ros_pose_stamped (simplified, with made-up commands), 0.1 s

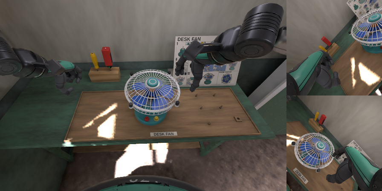R 397 -143 1141, 1 0 -100, 95 30 1, 65, tips 15 7 124, 24 87 126, 7 87 126, -10 40 66, -22 39 59. L 410 252 1090, 0 0 -100, -97 22 0, 14, tips 18 -26 107, 17 -68 108, 6 -43 74, -10 -40 66, -21 -39 59. Base. Head 0 49. Camera 88 0 1426, 64 0 -77, 0 -100 0
right_pose: {position: {x: 0.3972, y: -0.1432, z: 1.1406}, orientation: {x: 0.593, y: 0.805, z: 0.003, w: 0.002}}
right_gripper: {position: 0.0651}
right_thumb: {thumb_x: 0.0148, thumb_y: 0.0068, thumb_z: 0.1245}
right_index: {index_x: 0.0240, index_y: 0.0868, index_z: 0.1257}
right_middle: {middle_x: 0.0067, middle_y: 0.0870, middle_z: 0.1256}
right_ring: {ring_x: -0.0100, ring_y: 0.0403, ring_z: 0.0658}
right_little: {little_x: -0.0215, little_y: 0.0391, little_z: 0.0594}
left_pose: {position: {x: 0.4097, y: 0.2522, z: 1.0900}, orientation: {x: 0.623, y: -0.783, z: -0.001, w: 0.000}}
left_gripper: {position: 0.0143}
left_thumb: {thumb_x: 0.0177, thumb_y: -0.0264, thumb_z: 0.1068}
left_index: {index_x: 0.0174, index_y: -0.0679, index_z: 0.1078}
left_middle: {middle_x: 0.0063, middle_y: -0.0435, middle_z: 0.0742}
left_ring: {ring_x: -0.0095, ring_y: -0.0403, ring_z: 0.0658}
left_little: {little_x: -0.0211, little_y: -0.0387, little_z: 0.0591}
base: {forward: 0.0000, left: 0.0000, turn_left: 0.000}
head: {pan: 0.000, tilt: 0.850}

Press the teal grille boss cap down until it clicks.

right_pose: {position: {x: 0.3732, y: -0.1774, z: 1.1543}, orientation: {x: 0.593, y: 0.805, z: -0.003, w: 0.001}}
right_thumb: {thumb_x: 0.0152, thumb_y: 0.0065, thumb_z: 0.1242}
right_index: {index_x: 0.0240, index_y: 0.0869, index_z: 0.1257}
right_middle: {middle_x: 0.0067, middle_y: 0.0872, middle_z: 0.1256}
right_ring: {ring_x: -0.0101, ring_y: 0.0404, ring_z: 0.0653}
right_little: {little_x: -0.0212, little_y: 0.0391, little_z: 0.0594}
left_pose: {position: {x: 0.4098, y: 0.2525, z: 1.0898}, orientation: {x: 0.623, y: -0.783, z: -0.002, w: 0.000}}
left_gripper: {position: 0.0140}
left_thumb: {thumb_x: 0.0176, thumb_y: -0.0265, thumb_z: 0.1068}
left_index: {index_x: 0.0171, index_y: -0.0683, index_z: 0.1076}
left_middle: {middle_x: 0.0063, middle_y: -0.0435, middle_z: 0.0743}
left_little: {little_x: -0.0205, little_y: -0.0388, little_z: 0.0583}
base: {forward: -0.0001, left: 0.0000, turn_left: 0.000}
head: {pan: 0.001, tilt: 0.849}
